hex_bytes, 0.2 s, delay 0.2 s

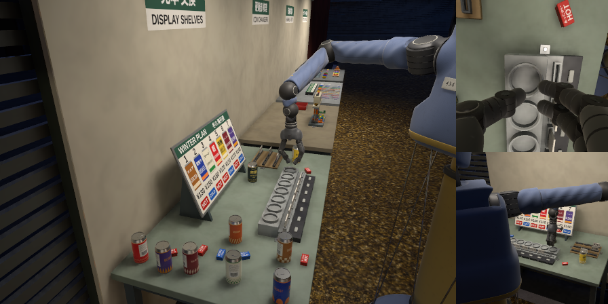R 325 673 1522, 8 100 -5, 93 -9 -36, 16, tips 0 -20 176, 15 18 178, -15 19 178. Base. Camera 797, -1 38 92, 100 1 0

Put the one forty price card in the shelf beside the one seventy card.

A4E6187FA8367FD805E56800800800800800800800800800800800800
